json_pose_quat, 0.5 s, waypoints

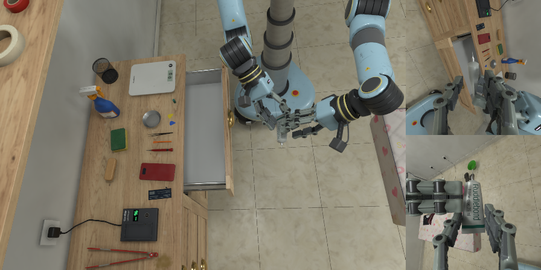R 626 -86 1124, 59 48 -65, 2 -81 -59, 39. L 663 -65 1141, 3 -73 -69, -30 -66 69, 36. Camera 950 -179 1878, -36 -16 -92, 0 99 -17
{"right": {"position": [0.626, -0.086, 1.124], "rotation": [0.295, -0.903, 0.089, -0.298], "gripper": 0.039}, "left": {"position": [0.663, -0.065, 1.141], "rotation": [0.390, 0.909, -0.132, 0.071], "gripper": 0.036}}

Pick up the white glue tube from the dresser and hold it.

{"right": {"position": [0.625, -0.085, 1.123], "rotation": [0.297, -0.904, 0.085, -0.296], "gripper": 0.036}, "left": {"position": [0.664, -0.085, 1.122], "rotation": [0.387, 0.909, -0.137, 0.074]}}
